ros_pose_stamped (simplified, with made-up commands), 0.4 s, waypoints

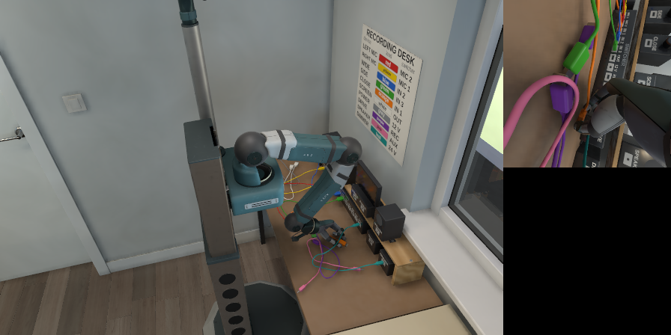R 384 -28 15, 57 -55 -61, 70 72 0, 16, tips 15 26 125, 15 69 125, 7 44 74. Base. Camera -81 -1004 1219, 11 79 -60, 98 -20 -9
pose: {position: {x: 0.3839, y: -0.0278, z: 0.0149}, orientation: {x: 0.339, y: 0.831, z: -0.165, w: 0.409}}
gripper: {position: 0.0157}
thumb: {thumb_x: 0.0149, thumb_y: 0.0256, thumb_z: 0.1245}
index: {index_x: 0.0149, index_y: 0.0685, index_z: 0.1255}
middle: {middle_x: 0.0065, middle_y: 0.0440, middle_z: 0.0741}
base: {forward: 0.0000, left: 0.0000, turn_left: 0.000}

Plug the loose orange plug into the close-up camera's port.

pose: {position: {x: 0.3841, y: -0.0284, z: 0.0152}, orientation: {x: 0.339, y: 0.831, z: -0.165, w: 0.409}}
gripper: {position: 0.0074}
thumb: {thumb_x: 0.0149, thumb_y: 0.0306, thumb_z: 0.1245}
index: {index_x: 0.0149, index_y: 0.0625, index_z: 0.1255}
middle: {middle_x: 0.0065, middle_y: 0.0440, middle_z: 0.0742}
base: {forward: 0.0001, left: 0.0000, turn_left: 0.000}
